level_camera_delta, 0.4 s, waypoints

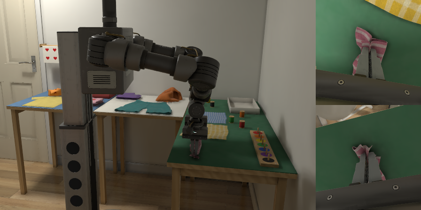R 171 548 1260, 0 100 0, -98 0 19, 4. L 198 547 1437, 0 100 0, 98 0 -18, 3. Base. Camera 1332, 0 25 97, 100 -1 0

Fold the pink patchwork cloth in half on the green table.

R497480500500499500538 L498481502501500500539 B500500500
